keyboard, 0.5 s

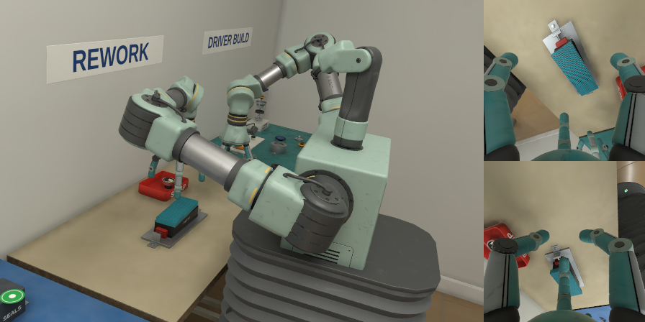R 41 556 1391, 0 100 0, 31 0 -95, 51, tips 0 -33 147, 29 16 147, -29 17 147. L -101 523 1170, 0 100 0, -93 0 38, 140, tips 0 78 147, 68 -39 147, -67 -39 147. Base. Camera 689, 5 35 93, 99 -14 0

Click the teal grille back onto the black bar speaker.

L> d19 f55 w38 i1 q3 j2
